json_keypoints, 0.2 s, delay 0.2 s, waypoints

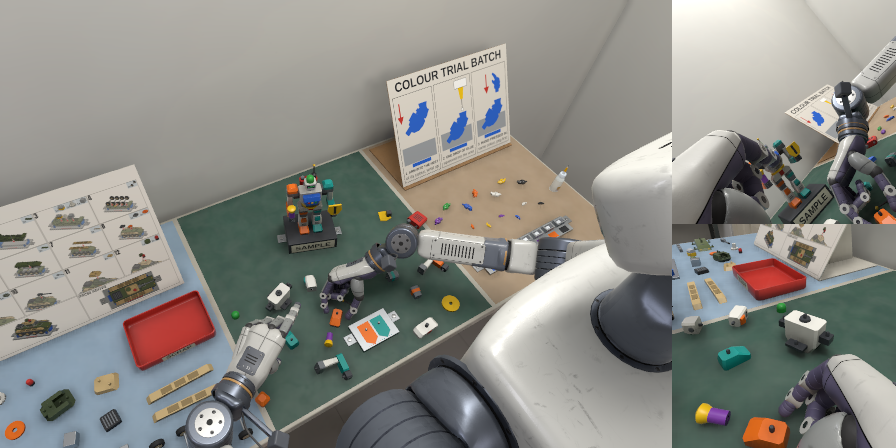R 434 53 14, -44 43 -79, 70 71 0, 22, tips 16 22 124, 15 73 125, 6 44 71, -10 41 62, -22 40 56. L 381 205 149, 41 -57 -71, -41 58 -71, 72, tips 15 12 123, 15 -106 124, 6 -44 74, -10 -40 66, -21 -39 60. Base. Camera 40 340 960, 51 -34 -79, -50 -87 5
{"right": {"points": [486.0, 1.0, 109.0, 419.0, 38.0, 14.2, 448.5, 67.7, 14.1], "thumb": [15.8, 21.5, 124.2], "index": [15.3, 73.2, 125.1], "middle": [6.3, 43.6, 71.0], "ring": [-9.9, 40.7, 62.4], "little": [-21.6, 39.8, 56.3]}, "left": {"points": [331.1, 273.1, 234.6, 362.0, 231.2, 117.1, 399.8, 178.1, 181.9], "thumb": [15.1, 12.3, 123.0], "index": [15.4, -105.6, 123.8], "middle": [6.1, -43.7, 74.1], "ring": [-10.1, -40.3, 66.3], "little": [-21.5, -39.4, 59.6]}, "base": [0.0, 0.0, 0.000]}

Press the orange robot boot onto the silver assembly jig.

{"right": {"points": [488.0, 0.3, 147.9, 421.4, 29.4, 49.2, 456.3, 65.4, 49.0], "thumb": [15.3, 16.5, 124.1], "index": [15.3, 77.6, 125.1], "middle": [6.3, 43.5, 74.0], "ring": [-9.9, 40.1, 64.9], "little": [-21.1, 39.4, 58.5]}, "left": {"points": [331.2, 273.1, 234.6, 362.1, 231.1, 117.1, 399.9, 178.1, 181.9], "thumb": [15.0, 12.0, 123.1], "index": [15.4, -105.7, 123.9], "middle": [5.9, -43.3, 74.9], "ring": [-10.2, -39.3, 67.6], "little": [-21.1, -39.2, 60.2]}, "base": [0.0, -0.1, 0.001]}
